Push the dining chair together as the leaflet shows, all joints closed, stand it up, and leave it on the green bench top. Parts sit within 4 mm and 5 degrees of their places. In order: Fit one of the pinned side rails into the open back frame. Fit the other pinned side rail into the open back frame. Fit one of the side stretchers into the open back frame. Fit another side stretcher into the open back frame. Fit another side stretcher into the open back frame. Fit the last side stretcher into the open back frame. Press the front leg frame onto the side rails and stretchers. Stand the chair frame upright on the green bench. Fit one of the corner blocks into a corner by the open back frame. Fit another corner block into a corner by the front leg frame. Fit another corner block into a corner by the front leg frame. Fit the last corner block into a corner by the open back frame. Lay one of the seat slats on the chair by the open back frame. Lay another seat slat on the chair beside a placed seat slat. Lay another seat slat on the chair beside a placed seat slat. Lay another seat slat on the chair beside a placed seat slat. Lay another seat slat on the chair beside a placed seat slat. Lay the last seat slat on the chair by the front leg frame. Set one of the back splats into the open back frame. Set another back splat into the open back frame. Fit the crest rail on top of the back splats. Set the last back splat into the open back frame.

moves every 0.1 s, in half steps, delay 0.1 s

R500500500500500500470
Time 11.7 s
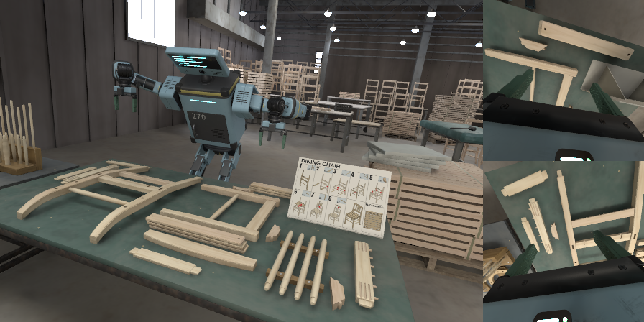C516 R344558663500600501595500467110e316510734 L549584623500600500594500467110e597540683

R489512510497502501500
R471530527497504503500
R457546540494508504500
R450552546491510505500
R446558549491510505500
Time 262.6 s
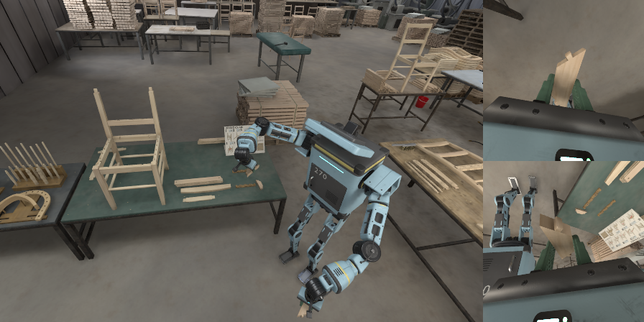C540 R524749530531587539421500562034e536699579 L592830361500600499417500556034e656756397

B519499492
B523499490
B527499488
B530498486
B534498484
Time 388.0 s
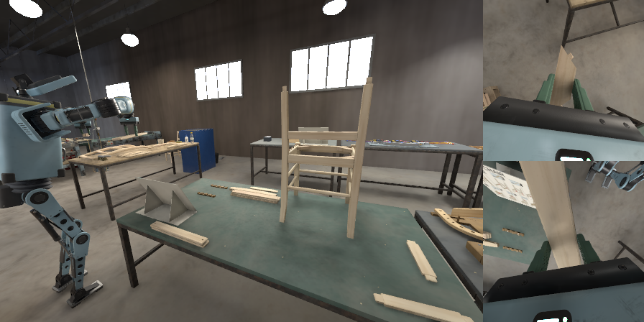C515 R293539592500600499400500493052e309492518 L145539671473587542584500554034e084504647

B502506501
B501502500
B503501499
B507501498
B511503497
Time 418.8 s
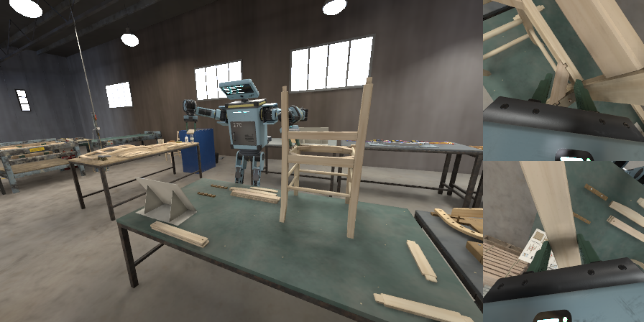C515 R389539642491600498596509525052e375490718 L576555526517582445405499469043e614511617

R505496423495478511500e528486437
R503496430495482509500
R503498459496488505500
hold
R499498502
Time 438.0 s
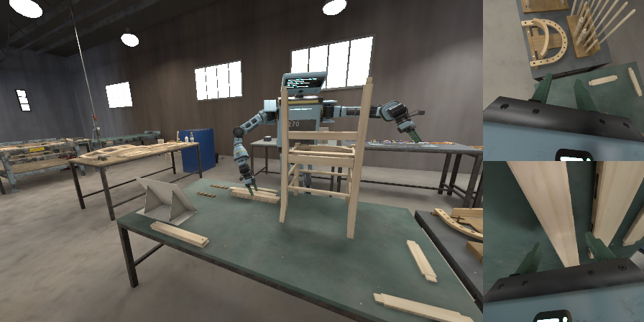C515 R519666598535592483545499589083e491549644 L749555507535582454421499438043e753511606

hold
hold
R498500499500500500460
R498500499500500500460
R500500500500500500460
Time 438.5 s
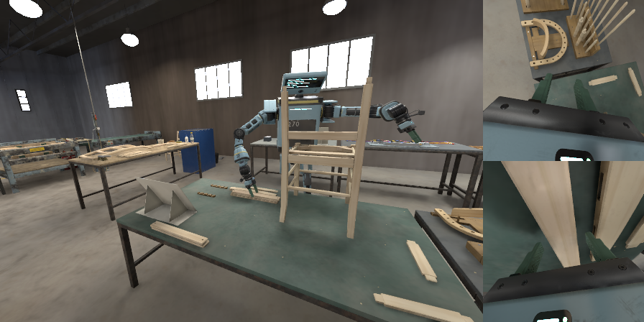C515 R519667598535592483545499589069e491549644 L749555507535582454421499438043e753511606

R500500500500500500460
R500500500500500500490
R500500500500500500490
R500500500500500500490
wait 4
R500476500
R500452500
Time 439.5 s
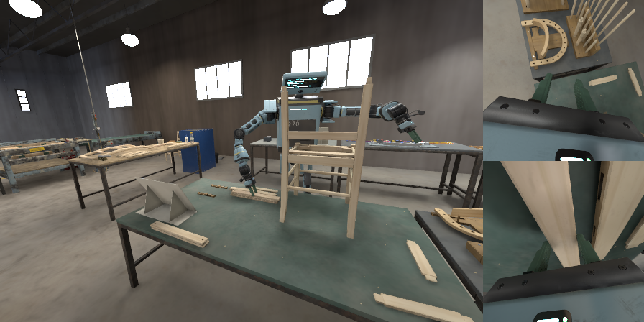C515 R519667598535592484545499589052e490548644 L749555507535582454421499438043e753511606

R501432498
R501420504e465430507
R498408514
R496404528
R497398534
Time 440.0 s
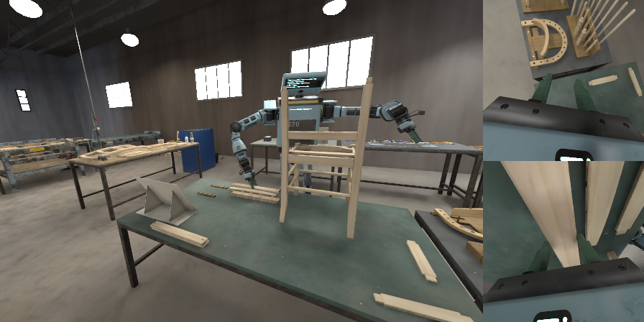C515 R518647600535592483545499589052e481529649 L749555507535582454421499438043e753511606

R498394535497498495500
R503392528489496489500
R508388517482494482500
R513386506481492480500
R518384495479492479500
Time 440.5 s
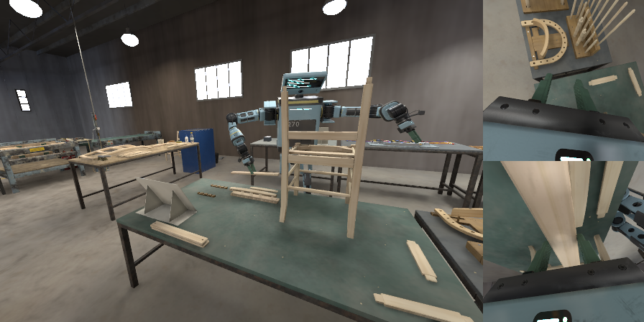C515 R519618607543587476543504590052e476514673 L749555507535582454421499438043e753511606

R524386482480494482500
R528388473482496482500
R533394464483496485500
R537400456487496488500
R542404447488498490500
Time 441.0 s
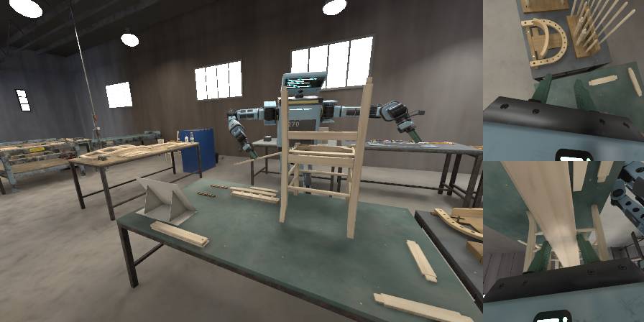C515 R526588600557574465539513591052e477508683 L749555507535582454421499438043e753511606

R546410440490498493500
R549416435493500496500
R552424434495500496500
R557430429496502499500
R558436427498502501500
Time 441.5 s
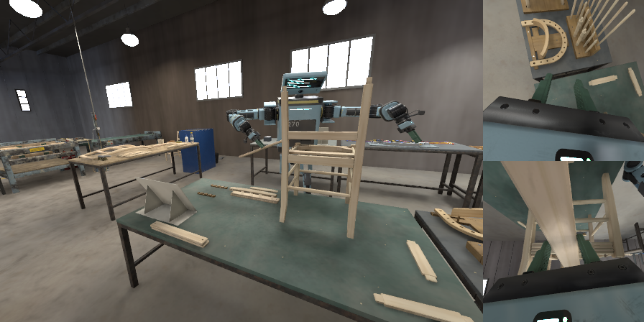C515 R539566583560569461539517590052e475509672 L749555507535582454421499438043e753511606

R561440424501502504500e505498402
R563446422502504507500e512488391
R565454423504506509500
R569464424506506510500
R572466423507506512500
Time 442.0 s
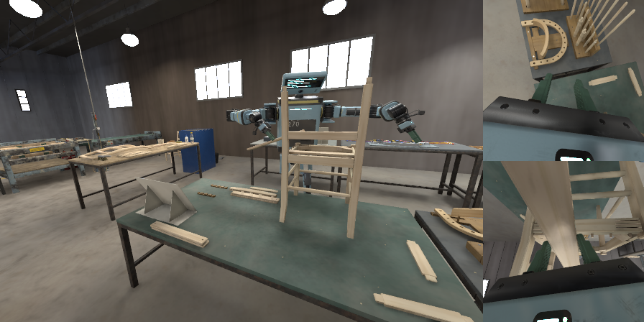C515 R556552563554574460542518589052e480507642 L749555507535582454421499438043e753511606

R575472426508506515500
R576478428510508517500e571464381
R580484429511508520500e585460383
R585490433512508522500e600462389
R588498438513508520500e609470400
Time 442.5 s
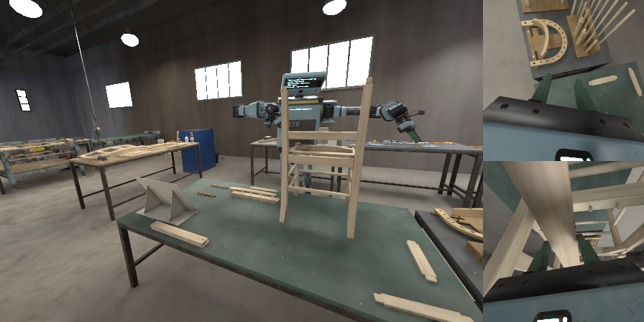C515 R576546542538586465545516588052e500499610 L749555507535582454421499438043e753511606

R591502443508506515500e609478416
R592512447506502508500e605494430
R597516452503500503500e599504443
R599520457500500500500e596510454
R597528467e589516463
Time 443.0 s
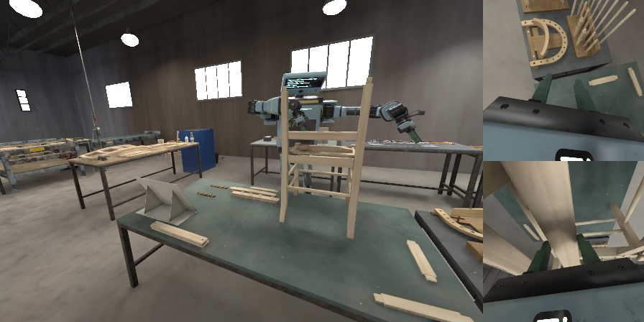C515 R601548528528591470546514587052e528497592 L749555507535582454421499438043e753511606

R584534476e578520472
R549544487
R516546496
R498534501
hold
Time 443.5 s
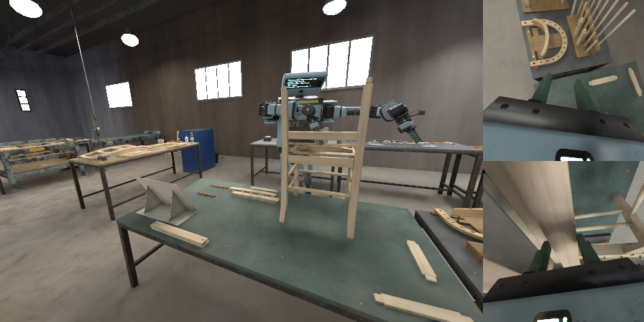C515 R615559523528591470546515587052e539503588 L749555507535582454421499438043e753511606

hold
hold
hold
hold
R498502499
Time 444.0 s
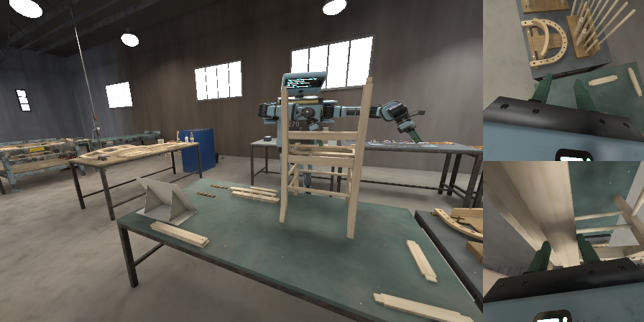C515 R615559523528591470546515587052e539503588 L749555507535582454421499438043e753511606

R498506499
R498508499
R498508499
R500508500
R500510500
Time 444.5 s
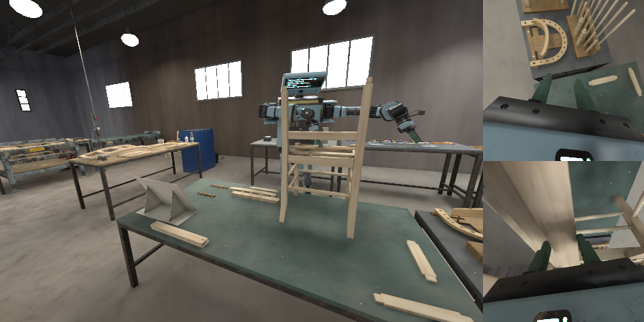C515 R615562523528591470546515587052e539504588 L749555507535582454421499438043e753511606

R500510500
R500508500
R500508500
R499506502
R499506502
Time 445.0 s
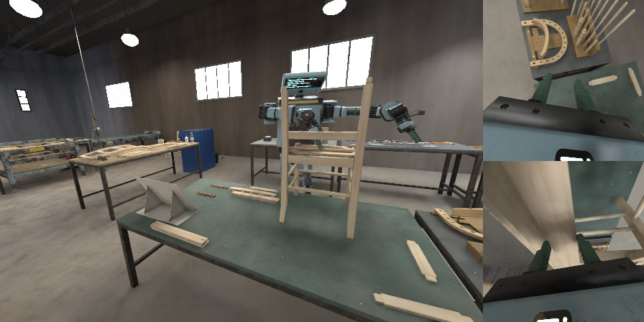C515 R615564523528591470547515587052e539505588 L749555507535582454421499438043e753511606

R500506500
R500508500
R501508498
R499506498
hold
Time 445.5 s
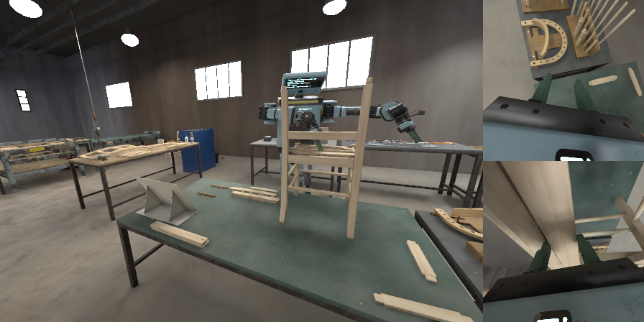C515 R615566523528591470546514587052e539506588 L749555507535582454421499438043e753511606

hold
R498500499500500500510
R499500498500500500509
hold
hold
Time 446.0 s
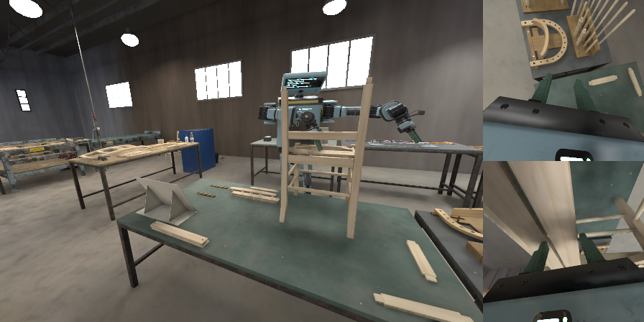C515 R615566523528591470546514587061e539507588 L749555507535582454421499438043e753511606

R501500502
hold
R500490500
R500472500
R500468500
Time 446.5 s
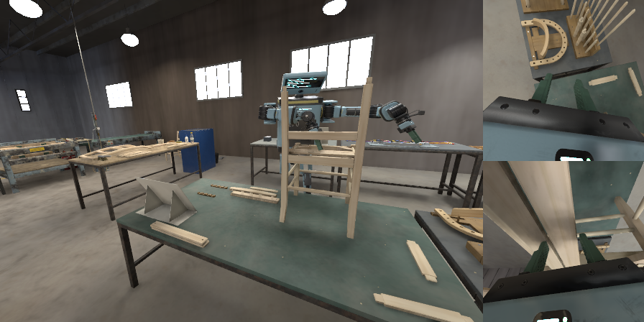C515 R615563523528591470546514587061e539505588 L749555507535582454421499438043e753511606

R500482500
hold
hold
R500500500
R500486500e502484501
R500462500
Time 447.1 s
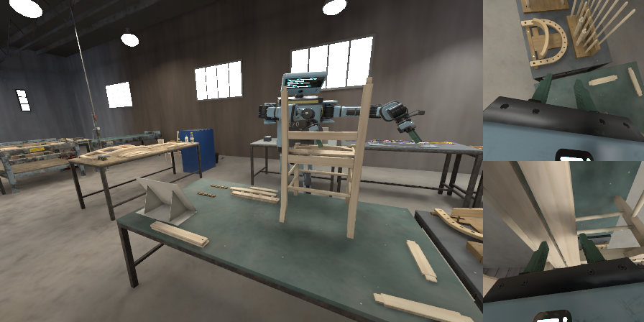C515 R615561523528591470546514587061e539503588 L749555507535582454421499438043e753511606

R493440504500500500522
R478436512
R456440523500498500500
R438454536501496496500
R422472547504496495500e411488537
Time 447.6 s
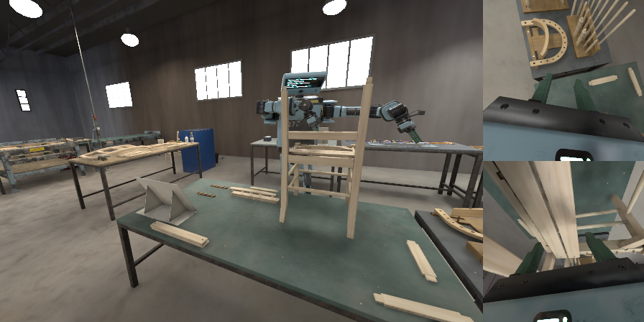C515 R608546527529591470546515588083e529496592 L749555507535582454421499438043e753511606

R414492553504496495500e404496546
R414508555504496495500e407508551
R415522557504496495500e409518557
R417532558503496497500
R417540558503496497500
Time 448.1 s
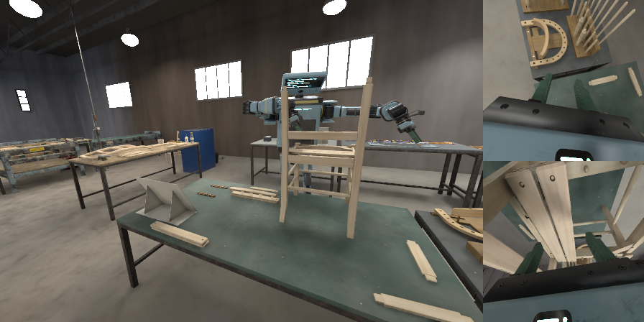C515 R586547541535590473543510590083e504498606 L749555507535582454421499438043e753511606

R420548554
R423552553502498499500
R427556554
R427560552502500499500e449522571
R430562551504500499500e455520570
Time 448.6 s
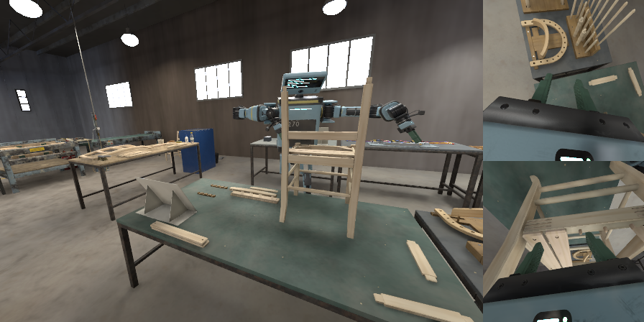C515 R565560556537590475541508591083e488506625 L749555507535582454421499438043e753511606

R432564551e462522570
R434564550502498499500e468522570
R432572549e472520569
R435572546502500499500
R437574547
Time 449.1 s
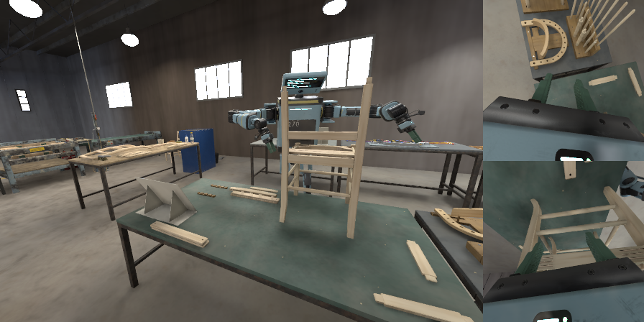C515 R547578570538590478541505591083e479512644 L749555507535582454421499438043e753511606

R439574545
R441578546502502501500
R444580544
R444582543504500501500
R445584541
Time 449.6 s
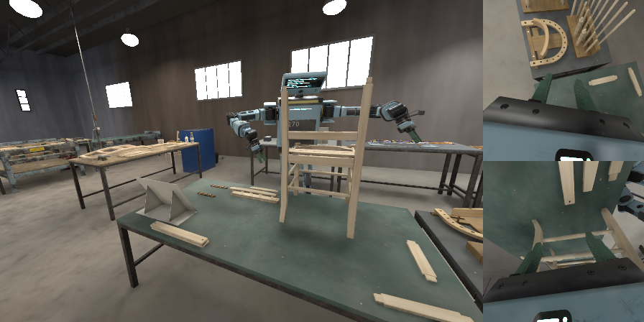C515 R531599583538590479542503591083e477516656 L749555507535582454421499438043e753511606

R449586540502502501500
R454588539501504502500
R457588536503504503500
R461592535e506522485
R466594532503502503500e508528477
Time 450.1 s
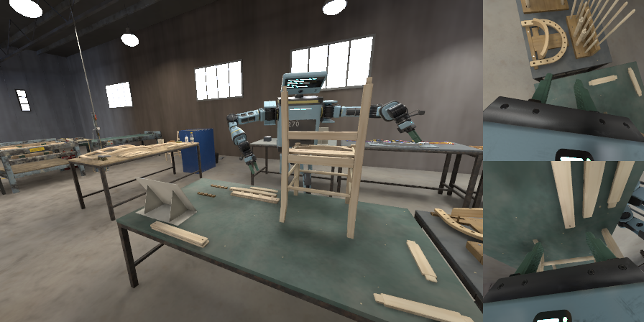C515 R519622593537591481543501590083e478521656 L749555507535582454421499438043e753511606

R470592525503504503500e511536474
R479590521503504503500
R490584514
R500578508501502502500
R503560503
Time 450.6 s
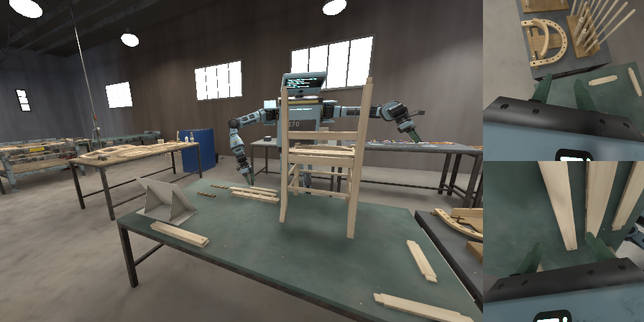C515 R513646599535592482545500589083e482533650 L749555507535582454421499438043e753511606

R502528501
hold
hold
hold
R504520501
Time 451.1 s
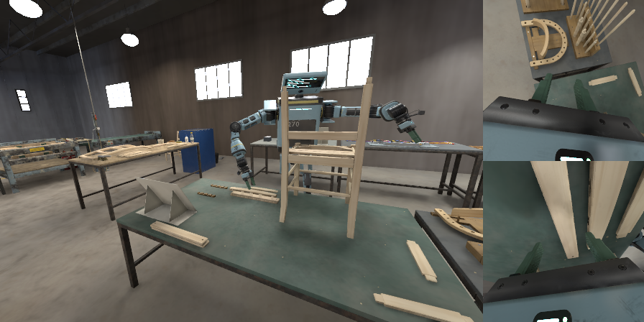C515 R514652599534592482546500589083e483536649 L749555507535582454421499438043e753511606

R508542502
R510554503
R506552500502502499500
R507548498
R507544496500500500500e525536486
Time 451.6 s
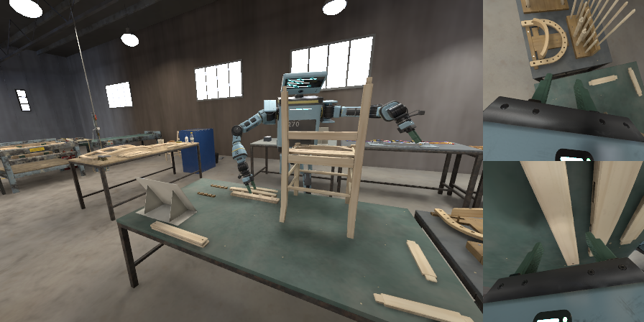C515 R516663600535592483546499589083e489547646 L749555507535582454421499438043e753511606

R507536496
R505528497
R502516499
hold
hold
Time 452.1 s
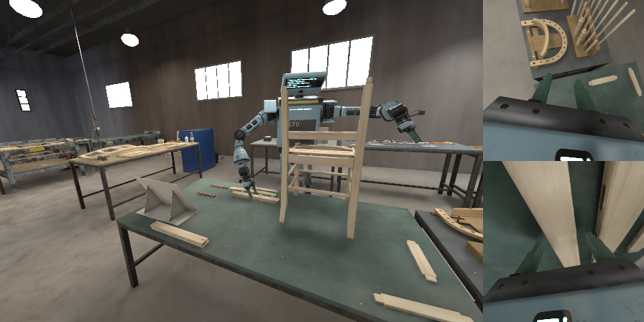C515 R517671599535592483546499589083e492552645 L749555507535582454421499438043e753511606

R501500498500500500460
R498500499500500500460
R500500500500500500460
R500500500500500500460
R500500500500500500490
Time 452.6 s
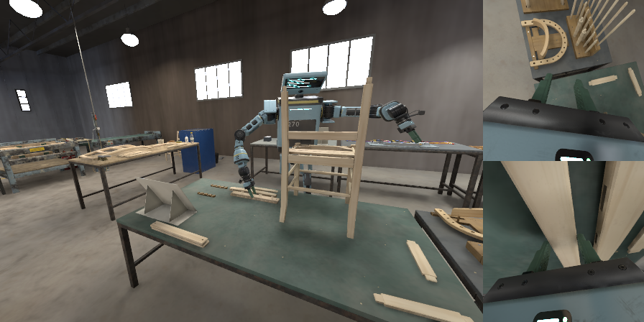C515 R517671599535592483546499589052e492552645 L749555507535582454421499438043e753511606

R500500500500500500490
R500500500500500500490
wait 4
R500478500
R500456500
R499436498
R501424502
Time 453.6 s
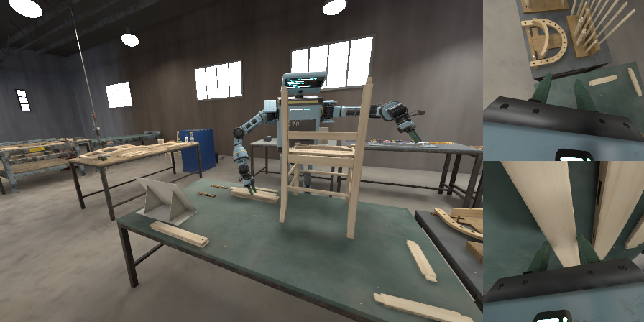C515 R517663599534592483546499589052e488545645 L749555507535582454421499438043e753511606

R501414513e461422512
R499410525
R499404533
R500400535497498497500
R504398530492496492500
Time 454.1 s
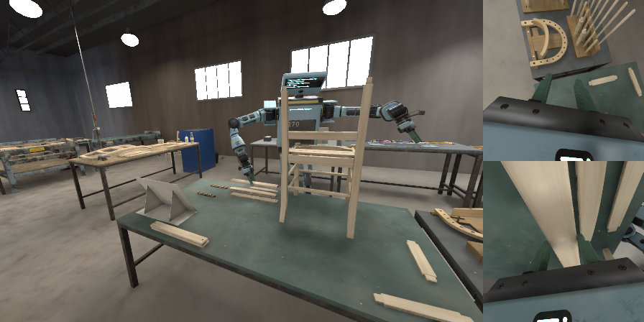C515 R516638605535592482546500589052e478524655 L749555507535582454421499438043e753511606

R508394523485496485500
R515392515483494481500
R519390505481492480500
R524392494482494482500
R529392487482494484500
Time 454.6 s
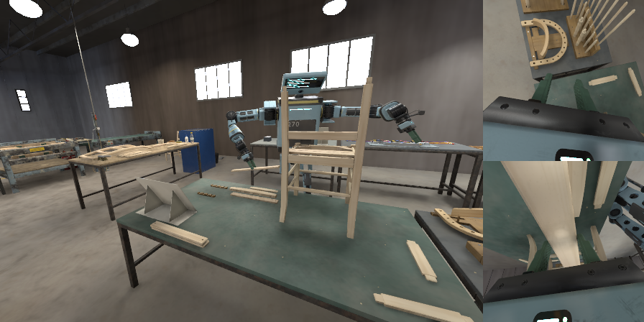C515 R520609608549582471542507591052e476511677 L749555507535582454421499438043e753511606

R533394478483496485500
R535398472485496485500
R541402464487496488500e504496524
R547406459490498491500
R551412452491500493500
